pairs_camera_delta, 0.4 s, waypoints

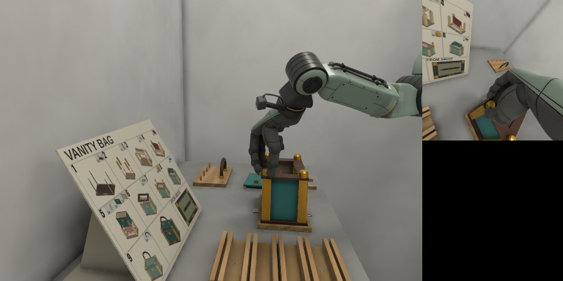R 138 69 816, 1 98 18, -33 -17 93, 22, tips 18 35 149, 31 76 150, 8 76 149, -13 52 68. Base. Camera 373, -1 -98 -18

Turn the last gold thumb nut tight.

position x=+1 y=+0 z=+1 rotation rx=-0.3 ry=-36.5 rz=-6.5 grip=+5 thumb thumb_x=+1 thumb_y=-2 thumb_z=+0 index index_x=+0 index_y=+3 index_z=+0 middle middle_x=+0 middle_y=+4 middle_z=+0 ring ring_x=+0 ring_y=-3 ring_z=+10
